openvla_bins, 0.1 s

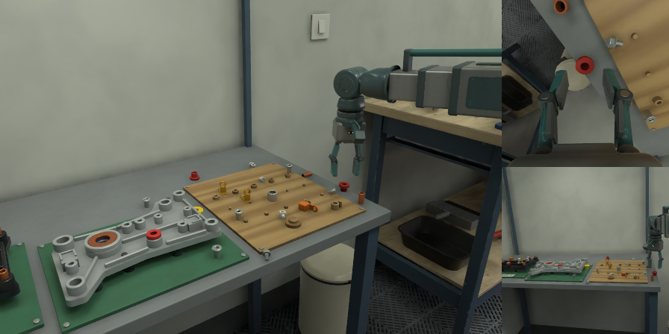R 246 7 1043, 1 93 38, -100 3 -6, 45. Base. Camera 464, -1 -92 -38

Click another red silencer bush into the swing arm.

128 128 128 128 128 128 118 128 128 128
